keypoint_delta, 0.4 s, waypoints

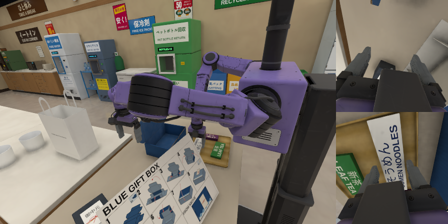R 127 594 772, 0 100 0, -91 0 42, 65. L -212 395 601, 0 100 0, 90 0 -45, 94. Base. Camera 637, -4 43 90, 100 9 0

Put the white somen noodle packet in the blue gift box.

R501516500500499501500499501 L500500500 B500500500
